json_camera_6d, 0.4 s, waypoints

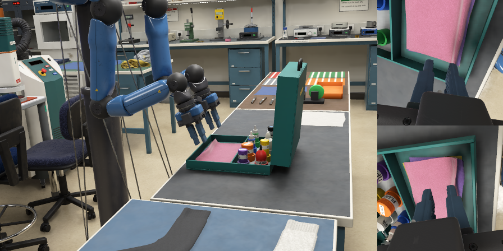R 42 53 1572, 38 91 15, -87 29 40, 20. L 107 -1 1747, 38 91 15, -86 29 41, 20. Base. Camera 586, -6 -96 -28
{"right": {"position": [0.042, 0.053, 1.572], "rotation": [-0.324, 0.280, -0.904, -0.868, 0.291, 0.401], "gripper": 0.020}, "left": {"position": [0.107, -0.001, 1.747], "rotation": [-0.333, 0.284, -0.899, -0.864, 0.289, 0.412], "gripper": 0.020}, "base": [0.000, 0.000, 0.000]}

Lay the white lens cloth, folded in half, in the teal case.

{"right": {"position": [0.060, -0.001, 1.563], "rotation": [-0.324, 0.281, -0.903, -0.878, 0.266, 0.398], "gripper": 0.020}, "left": {"position": [0.125, -0.056, 1.740], "rotation": [-0.332, 0.284, -0.900, -0.873, 0.269, 0.407], "gripper": 0.020}, "base": [0.000, 0.001, 0.001]}
